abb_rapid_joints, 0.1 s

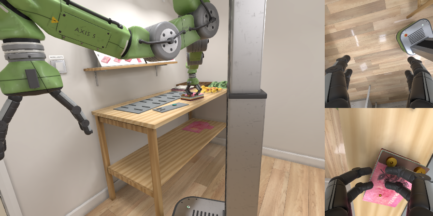R joints 77 5 48 34 28 -99 -34, 180 -687 40, -2 -10 -99, 97 -23 0, 25, tips 18 -21 131, 18 21 130, -18 20 131, -18 -20 131. L joints 56 -30 88 52 124 142 124, 291 509 195, 0 0 -100, -56 -83 0, 126, tips 18 74 147, 18 -74 147, -18 -74 147, -18 74 147. Torso joints 794. Base. Camera -43 743 324, 32 -91 -25, -95 -31 -7
T_ROB_R: MoveAbsJ [77.3,5.4,47.6,34.4,27.7,-98.5,-33.8], vmax, fine, tool0;
T_ROB_R: g_MoveTo 25.2;
T_ROB_R: Set_thumb [17.9,-20.7,131.0];
T_ROB_R: Set_index [18.4,20.6,130.4];
T_ROB_R: Set_middle [-18.4,20.0,130.6];
T_ROB_R: Set_ring [-18.4,-20.3,130.7];
T_ROB_L: MoveAbsJ [56.2,-30.0,87.6,52.5,124.3,142.4,123.7], vmax, fine, tool0;
T_ROB_L: g_MoveTo 126.1;
T_ROB_L: Set_thumb [18.4,74.0,146.6];
T_ROB_L: Set_index [18.4,-74.1,146.5];
T_ROB_L: Set_middle [-18.4,-74.1,146.5];
T_ROB_L: Set_ring [-18.4,74.1,146.5];
Set_torso [793.7];
Set_base [0.0,0.0,0.0];

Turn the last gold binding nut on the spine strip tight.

T_ROB_R: MoveAbsJ [77.8,5.6,45.7,37.1,31.0,-99.2,-63.8], vmax, fine, tool0;
T_ROB_R: g_MoveTo 24.4;
T_ROB_R: Set_thumb [17.9,-20.6,131.0];
T_ROB_R: Set_index [18.4,20.3,130.9];
T_ROB_R: Set_middle [-18.4,20.2,130.7];
T_ROB_R: Set_ring [-18.4,-20.6,130.9];
Set_base [-0.1,-0.1,0.0];
